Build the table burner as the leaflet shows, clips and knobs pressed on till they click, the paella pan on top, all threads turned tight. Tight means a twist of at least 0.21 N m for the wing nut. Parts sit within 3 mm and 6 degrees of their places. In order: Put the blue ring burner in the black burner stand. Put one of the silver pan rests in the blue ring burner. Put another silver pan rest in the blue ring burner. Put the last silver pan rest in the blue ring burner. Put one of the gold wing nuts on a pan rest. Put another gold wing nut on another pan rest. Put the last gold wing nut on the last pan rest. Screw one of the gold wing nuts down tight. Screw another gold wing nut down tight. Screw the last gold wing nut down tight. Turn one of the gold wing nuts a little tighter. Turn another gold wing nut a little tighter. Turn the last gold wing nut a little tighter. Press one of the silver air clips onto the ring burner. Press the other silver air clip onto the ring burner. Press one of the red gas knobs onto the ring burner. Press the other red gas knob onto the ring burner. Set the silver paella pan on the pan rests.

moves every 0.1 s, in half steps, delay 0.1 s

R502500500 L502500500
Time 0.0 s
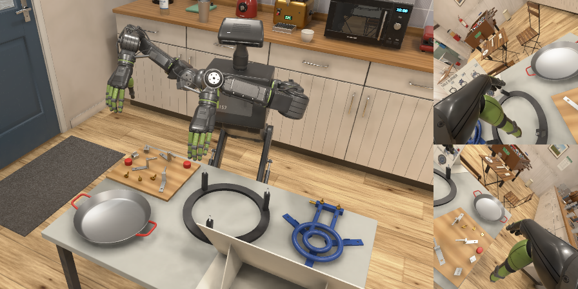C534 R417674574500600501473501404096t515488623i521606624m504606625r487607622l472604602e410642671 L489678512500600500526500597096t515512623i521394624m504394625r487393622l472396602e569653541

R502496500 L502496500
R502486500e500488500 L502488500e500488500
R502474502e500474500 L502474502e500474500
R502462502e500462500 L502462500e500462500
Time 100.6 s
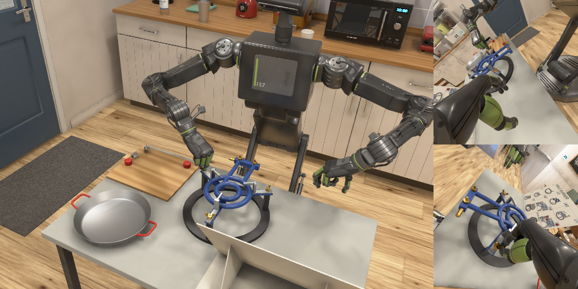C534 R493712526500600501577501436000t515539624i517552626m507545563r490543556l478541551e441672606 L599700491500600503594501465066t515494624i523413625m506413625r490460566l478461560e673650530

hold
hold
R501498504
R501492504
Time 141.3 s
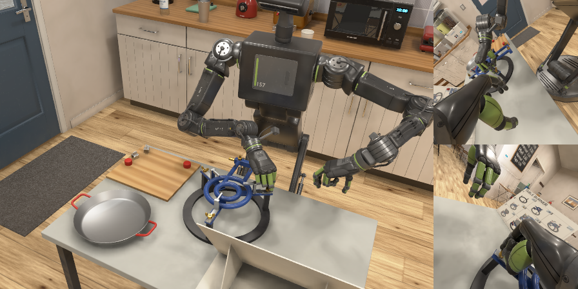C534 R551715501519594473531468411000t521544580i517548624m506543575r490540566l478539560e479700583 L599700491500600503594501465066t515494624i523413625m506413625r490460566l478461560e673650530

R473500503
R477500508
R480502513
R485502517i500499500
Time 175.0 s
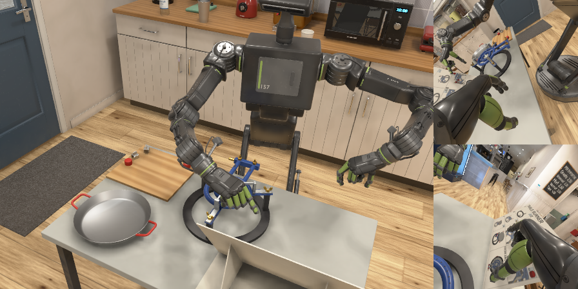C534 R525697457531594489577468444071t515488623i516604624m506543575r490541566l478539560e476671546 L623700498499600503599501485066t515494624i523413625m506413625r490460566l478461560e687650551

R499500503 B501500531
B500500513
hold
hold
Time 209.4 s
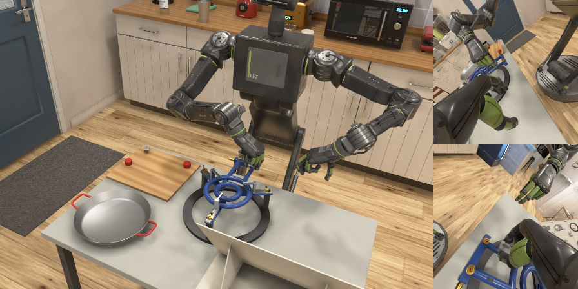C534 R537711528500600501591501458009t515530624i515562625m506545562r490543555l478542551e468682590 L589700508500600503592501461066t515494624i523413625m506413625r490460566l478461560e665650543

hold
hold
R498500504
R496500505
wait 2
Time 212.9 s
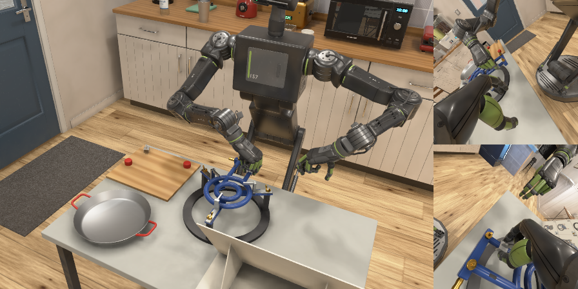C534 R536716527499600500592501460008t516530624i516562625m506545563r490543556l478542551e468684591 L589700507500600503592501461066t515494624i523413625m506413625r490460566l478461560e665650543

Rt500497500i500503500
Rt500495500i500505500
Rt500493500i500508500m500499505r500498504l500499504
Rt500495500i499506500m500498507r500499503l500499503
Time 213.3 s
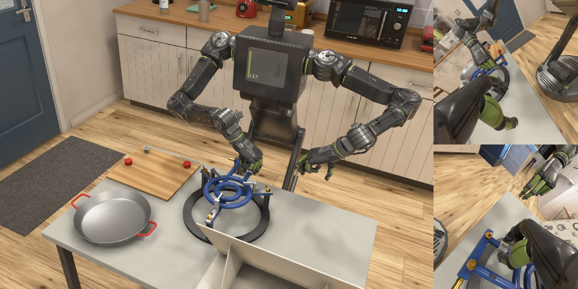C534 R536716527499600500592501460015t516526624i516566625m506545563r490543556l478542551e468684591 L589700507500600503592501461066t515494624i523413625m506413625r490460566l478461560e665650543

Ri499503500m500498508r500498507l501498506
R500500503t499500500m500500506r500500504l500500503
R500488503m500501504r500500504l500500503
R498470504t500499500i500501500m500501502r500500502l500500502
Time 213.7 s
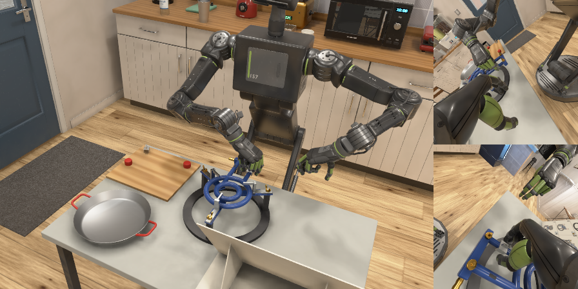C534 R536716527499600501592501460020t515522624i515571625m506543572r490541562l478540556e468684591 L589700507500600503592501461066t515494624i523413625m506413625r490460566l478461560e665650543

R491440509m500500502r500500502
R479420515500498500500m500500501
R447424533500494500500r500500501l501500501
R416440551500490500500r500499501
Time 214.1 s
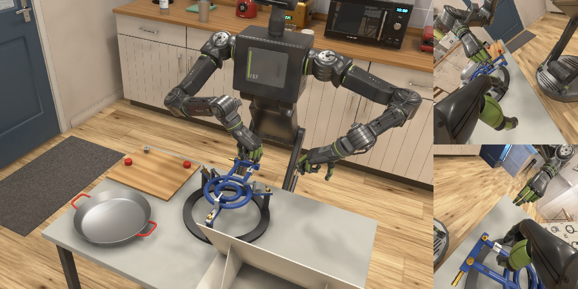C534 R533702529499600500592501461021t515521624i516572625m506543574r490541564l478540558e466680590 L589700507500600503592501461066t515494624i523413625m506413625r490460566l478461560e665650543

R395466563500488500500
R388490566503486500500r500499501l500499501
R386506568503486500500
R386516568500486500500
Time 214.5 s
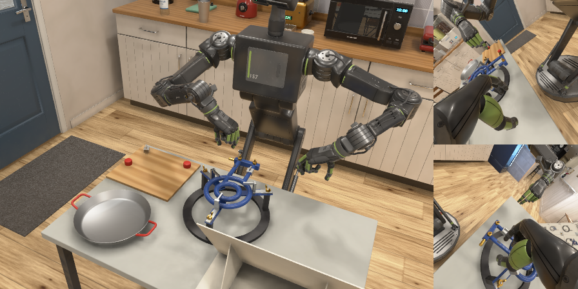C534 R510696542499600500595501469022t515521624i516572625m506543574r490540566l479539559e451676602 L589700508500600503592501461066t515494624i523413625m506413625r490460566l478461560e665650543

R387524569500488500500
R389528568503488500500
R389532565503486500500
R390536563501486502500e469476587
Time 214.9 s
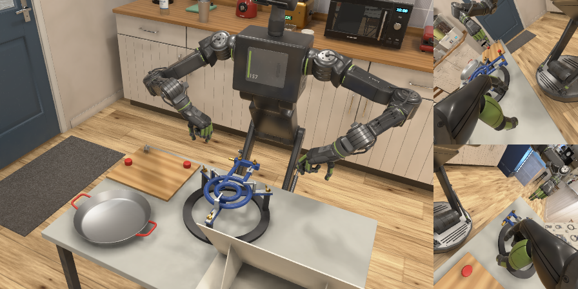C534 R486701556500600500598500478022t515521624i516572625m506543574r490540566l478539560e440674623 L589700508500600503592501461066t515494624i523413625m506413625r490460566l478461560e665650543

R391538564501488502500
R392540563501488502500
R394542562500488500500
R394544562500488500500
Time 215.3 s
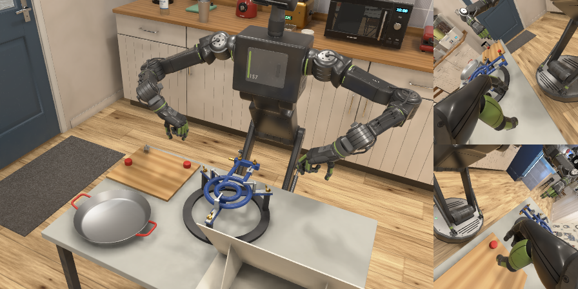C534 R463709570499600500599501488022t515521624i516572625m506543574r490540566l478539560e435669641 L589700508500600503592501461066t515494624i523413625m506413625r490460566l478461560e665650543

R396546561501488502500
R399548558501488502500
R408548554501488502500
R422544546501490502500
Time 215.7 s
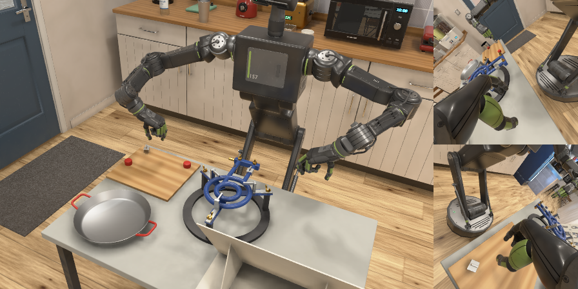C534 R443718582500600500600500495022t515521624i516572625m506543574r490540566l478539560e434666650 L589700508500600503592501461066t515494624i523413625m506413625r490460566l478461560e665650543

R446536531
R470524517500496503500
R489512508
hold
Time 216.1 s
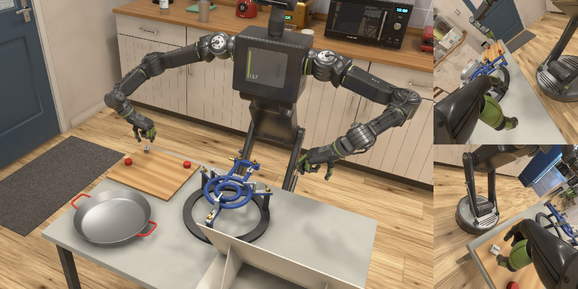C534 R431725589500600500600500500022t515521624i516572625m506543574r490540566l478539560e434666652 L589700508500600503592501461066t515494624i523413625m506413625r490460566l478461560e665650543

hold
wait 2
R502500499
R503500498
hold
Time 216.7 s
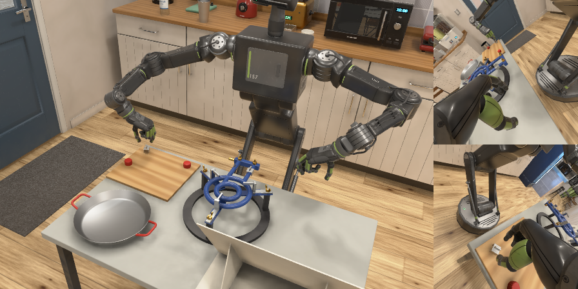C534 R430726589499600501600501501022t515521624i516572625m506543574r490540566l478539560e434666652 L589700508500600503592501461066t515494624i523413625m506413625r490460566l478461560e665650543

hold
hold
R501520502500500497500
R502540503
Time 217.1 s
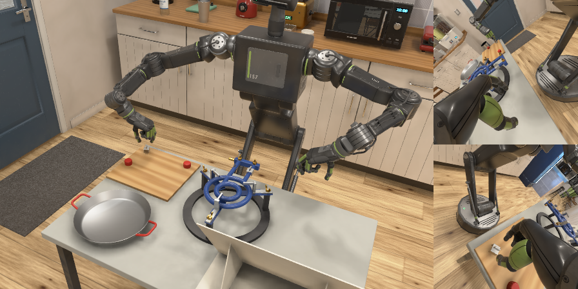C534 R431726589499600500600501501022t515521624i516572625m506543574r490540566l478539560e434666652 L589700508500600503592501461066t515494624i523413625m506413625r490460566l478461560e665650543

R502546503
R501540502t500501500
R501530502502500499500t500505499i500495499m500500499r500500499l501500499e501504492
R500522500t500501500i499500500m500501500r500500501l501500500e501502492
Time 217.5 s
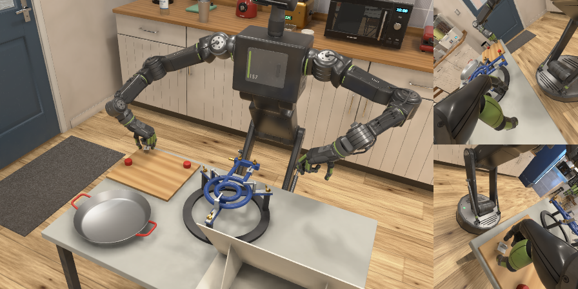C534 R431734590500600501600500501021t515521624i516572625m506543574r490540566l478539560e435670650 L589700508500600503592501461066t515494624i523413625m506413625r490460566l478461560e665650543

Rt500505499i500494499m500500499r500500499l500501499e502504496
R501504502t500498500i500501500m500500501r500500501l500500501
Rt500505499i500495499m500500499r500500499l500500499
Rt500502501i500498501m500500501r500500501l500500501
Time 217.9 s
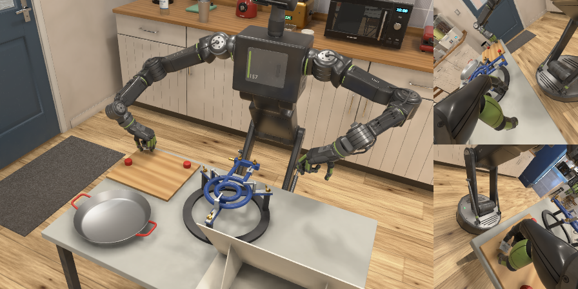C534 R431737590501600502600499501017t515525624i516569625m506543574r490540566l479539559e436671649 L589700508500600503592501461066t515494624i523413625m506413625r490460566l478461560e665650543

hold
Rt500502501i500497501
Rt500504500i500495500
Rt500505500i500494500
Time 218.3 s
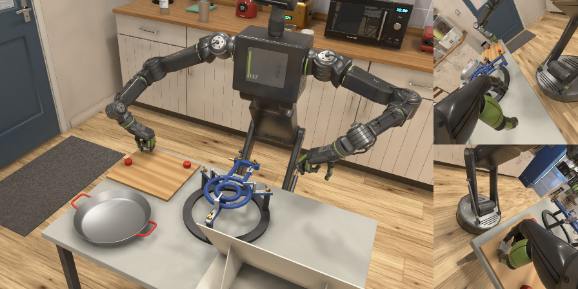C534 R431737590501600502600499501012t515528624i515566626m506543574r490540566l478539560e436671649 L589700508500600503592501461066t515494624i523413625m506413625r490460566l478461560e665650543

Ri500493500
Rt500503499i501495498r500500499l501500499
Rt501509497i502489496m500500498r500500497l501500498
Rt501515495i503484494m500500497l501500497
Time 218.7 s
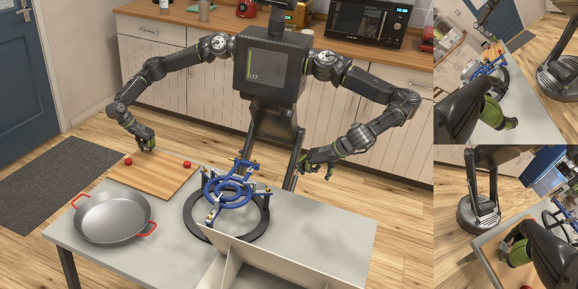C534 R431737590501600502600499501010t515529625i515563626m506543574r490540566l479539560e436671649 L589700508500600503592501461066t515494624i523413625m506413625r490460566l478461560e665650543

Rt501516495r500500497
Rt501516495m500500497r500500497l501500497
Rm500500497r500500497
Rm500500497r500500497l501500498
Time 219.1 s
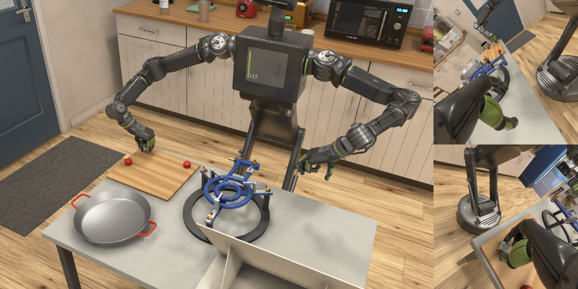C534 R431737590501600502600499501008t515530624i516562625m506544571r490540562l479539556e436671649 L589700508500600503592501461066t515494624i523413625m506413625r490460566l478461560e665650543

Rm500500497r500500497l500500498
hold
R500498500m500500497r500501497l500500498
R500486500
R506470498t502515496m500500497l500501498
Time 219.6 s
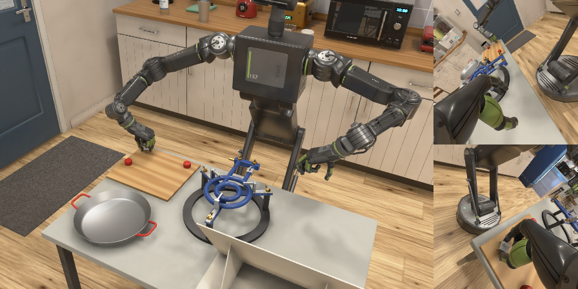C534 R431737590501600502600499501008t515530624i516562625m507544567r490540559l479539554e436671649 L589700508500600503592501461066t515494624i523413625m506413625r490460566l478461560e665650543

R528454487498504501500
R553448471500508500500m500501498r500501499
R576452458500510500500
R590460447499512498500m500501499r500501499l500501499
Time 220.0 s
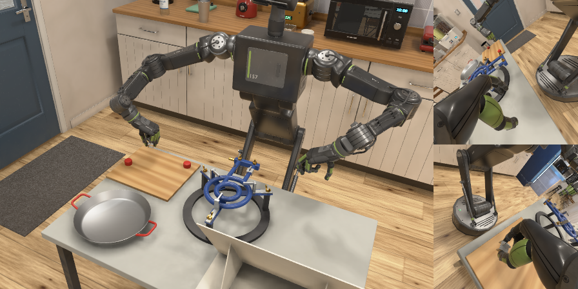C534 R439727585500600502600500497009t515530624i516562625m507544564r490541557l479540552e435668651 L589700508500600503592501461066t515494624i523413625m506413625r490460566l478461560e665650543

R598466444499514498500
R598470444499514498500
R598472444500514500500r499502499l500501500
R598472444500514500500
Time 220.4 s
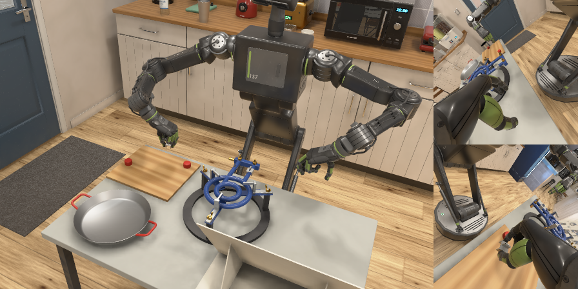C534 R459720573500600501599500487009t515530624i516562625m507545563r490542556l478541551e436671646 L589700508500600503592501461066t515494624i523413625m506413625r490460566l478461560e665650543

R598474444499514498500e511520447
R598476444499514498500e515520442
R598476444499512498500e521522433
R599478443499512498500
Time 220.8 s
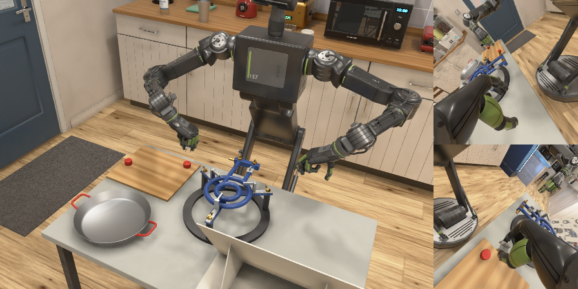C534 R481715560500600501597500477009t515530624i516562625m507545563r490543556l478542551e438676634 L589700508500600503592501461066t515494624i523413625m506413625r490460566l478461560e665650543

R598480444500514500500
R599480443500514500500
R599480443499514498500
R598482444497514500500
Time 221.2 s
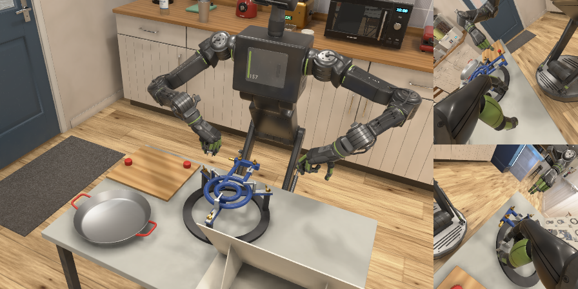C534 R502710547500600502595500468009t515530624i516562625m507545563r490543556l478542551e445680618 L589700508500600503592501461066t515494624i523413625m506413625r490460566l478461560e665650543

R593486448497514500500
R584492452499512498500
R557504469500508500500t503516495
R528514484
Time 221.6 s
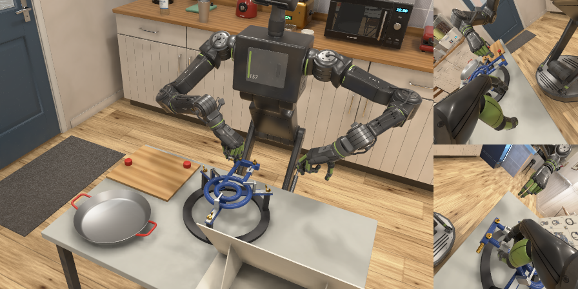C534 R521708536501600501591500459009t515530624i516562625m507545563r490543556l478542551e456682602 L589700507500600503592501461066t515494624i523413625m506413625r490460566l478461560e665650543

R509512496497502500500
hold
hold
hold
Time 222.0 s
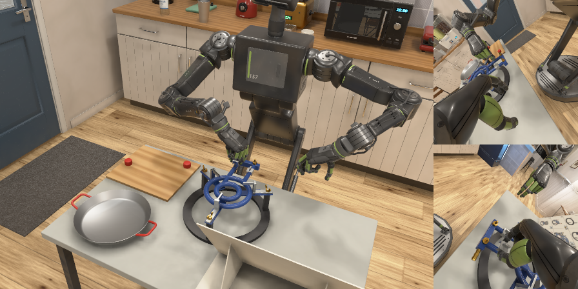C534 R523710534500600500591500458009t517530624i516562625m507545563r490543556l478542551e459684599 L589700508500600503592501461066t515494624i523413625m506413625r490460566l478461560e665650543

hold
hold
R498500504
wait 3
R497506500
R494514499501500502500
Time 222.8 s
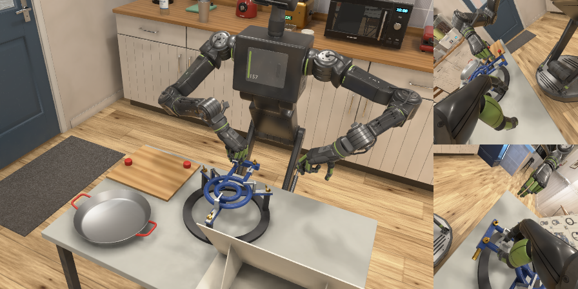C534 R523710534500600500591500458009t517530624i516562625m507545563r490543556l478542551e458684600 L589700508500600503592501461066t515494624i523413625m506413625r490460566l478461560e665650543

R496518501
R497514500
R498512501
R501508502
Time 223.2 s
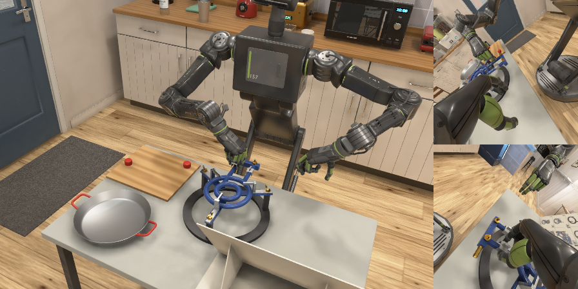C534 R522713534500600501591501458009t517530624i516562625m507545563r490543556l478542551e459684600 L589700508500600503592501461066t515494624i523413625m506413625r490460566l478461560e665650543

hold
R498500501
R498500501t501515495
hold
Rt501518494i502482494
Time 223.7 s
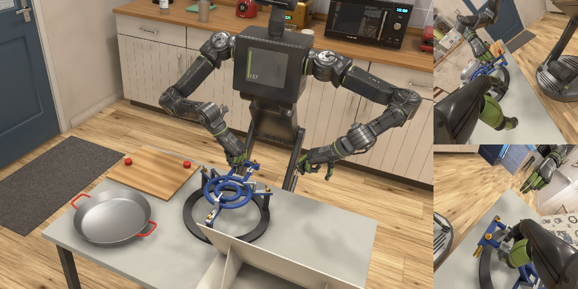C534 R522714534500600501591501458009t517530624i516563625m507545563r490543556l478542551e459685600 L589700508500600503592501461066t515494624i523413625m506413625r490460566l478461560e665650543

R500504503t502526490i504475489
R500510503t502527490i504474489
R500514503t502527489i505473488
R498512501i505473489
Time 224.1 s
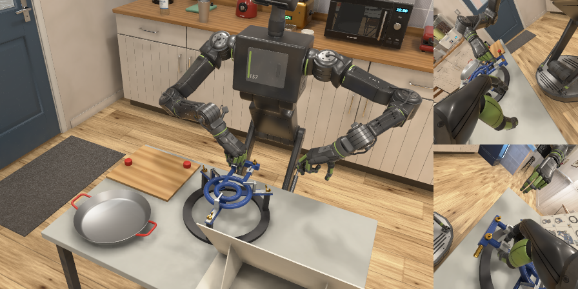C534 R522715534500600501591501458008t516531624i515562625m507545563r490543556l478542551e459685601 L589700508500600503592501461066t515494624i523413625m506413625r490460566l478461560e665650543

R500512503
R500516503
R500520503
R498522501
